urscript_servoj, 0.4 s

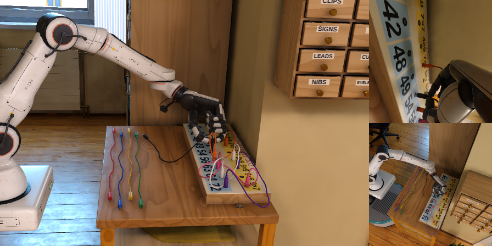R joints -28 27 94 -92 63 28, 728 108 855, 15 -77 -62, 98 19 0, 0, tips 24 54 155, 26 78 157, 9 61 103, -14 57 92, -30 56 83. Torso joints 332. Base. Camera 454 -1249 1438, 12 93 -35, 99 -11 5
servoj([-0.4898, 0.4781, 1.6465, -1.5984, 1.0968, 0.4921])
rq_move(255)
set_thumb([0.024, 0.054, 0.155])
set_index([0.026, 0.078, 0.157])
set_middle([0.009, 0.061, 0.103])
set_ring([-0.014, 0.057, 0.092])
set_little([-0.030, 0.056, 0.083])
set_torso([0.332])
set_base([0.000, 0.000, 0.0000])

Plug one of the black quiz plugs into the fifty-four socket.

servoj([-0.4882, 0.4946, 1.6698, -1.6212, 1.0838, 0.5418])
set_thumb([0.026, 0.069, 0.148])
set_index([0.029, 0.064, 0.150])
set_middle([0.009, 0.061, 0.096])
set_ring([-0.014, 0.058, 0.085])
set_little([-0.029, 0.057, 0.077])
